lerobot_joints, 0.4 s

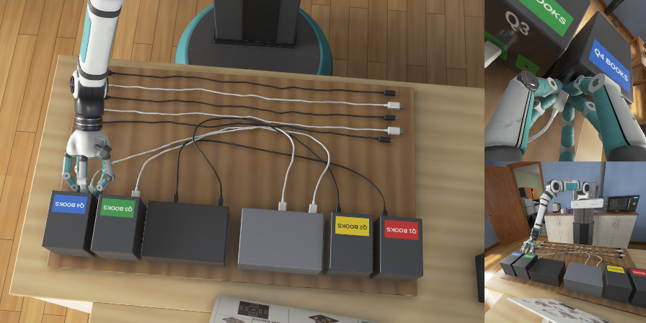R joints 38 80 72 -56 -38 134, 731 -357 70, 85 -1 -53, -15 -96 -23, 21, tips 0 -21 144, 16 -5 143, 8 12 142, -8 19 144, -17 -11 144. Torso joints 852. Base. Camera 1075 31 1412, -31 -2 -95, -7 100 0
{"j1.pos": 37.9, "j2.pos": 80.3, "j3.pos": 71.5, "j4.pos": -56.5, "j5.pos": -38.2, "j6.pos": 133.7, "grip.pos": 14, "thumb_x.pos": 0.0, "thumb_y.pos": -20.8, "thumb_z.pos": 144.3, "index_x.pos": 15.9, "index_y.pos": -5.3, "index_z.pos": 142.5, "middle_x.pos": 7.8, "middle_y.pos": 12.2, "middle_z.pos": 142.4, "ring_x.pos": -7.9, "ring_y.pos": 19.1, "ring_z.pos": 144.4, "little_x.pos": -17.3, "little_y.pos": -10.9, "little_z.pos": 143.9, "t1.pos": 851.8, "forward.pos": 0.0, "left.pos": 0.0, "turn_left.pos": 0.0}

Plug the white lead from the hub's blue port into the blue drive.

{"j1.pos": 37.9, "j2.pos": 80.1, "j3.pos": 71.5, "j4.pos": -56.6, "j5.pos": -39.1, "j6.pos": 134.5, "grip.pos": 29, "thumb_x.pos": 0.0, "thumb_y.pos": -31.6, "thumb_z.pos": 146.7, "index_x.pos": 34.7, "index_y.pos": -11.4, "index_z.pos": 147.2, "middle_x.pos": 17.3, "middle_y.pos": 24.8, "middle_z.pos": 147.0, "ring_x.pos": -18.9, "ring_y.pos": 25.3, "ring_z.pos": 146.1, "little_x.pos": -30.1, "little_y.pos": -9.9, "little_z.pos": 146.1, "t1.pos": 851.8, "forward.pos": 0.2, "left.pos": 0.0, "turn_left.pos": 0.0}
